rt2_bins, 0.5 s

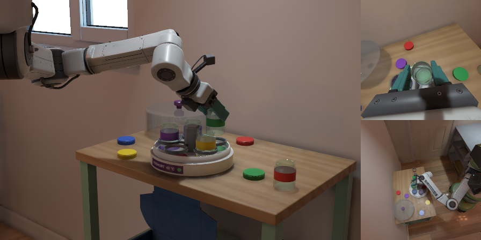R 896 -127 141, 73 -17 -67, -22 -98 1, 51. Camera -212 -854 469, 77 59 -25, 61 -79 0

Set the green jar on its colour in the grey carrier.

0 129 128 101 128 128 128 147
